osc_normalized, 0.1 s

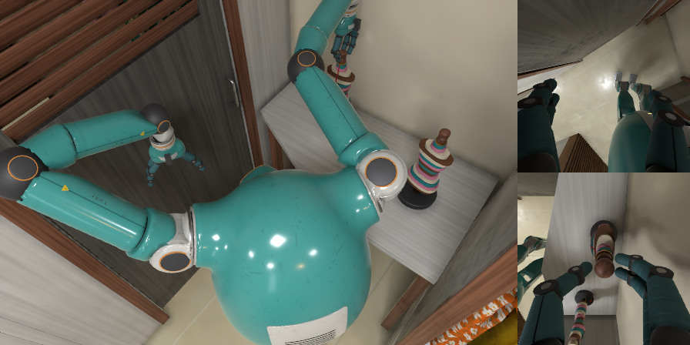R 550 -344 316, 0 0 -100, 64 -77 0, 32, tips 0 -25 145, 12 24 146, -12 24 147. L 267 245 277, 6 8 -100, 6 -100 -8, 126, tips 0 75 145, 12 -74 147, -12 -74 147. Base. Camera -373 57 1113, 56 -4 -82, -22 -97 -10

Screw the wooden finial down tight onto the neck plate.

[0.000, -0.003, -0.001, -0.007, 0.000, 0.329, 0.49, 0.000, 0.000, 0.000, 0.000, 0.000, 0.000, 0.000, 0.000, 0.000, 0.000, 0.000, 0.000, 0.000, 0.000, 0.000, -1.00, 0.000, 0.000, 0.000, 0.000, 0.000, 0.000, 0.000, 0.000, 0.000, 0.000, 0.000, 0.000]
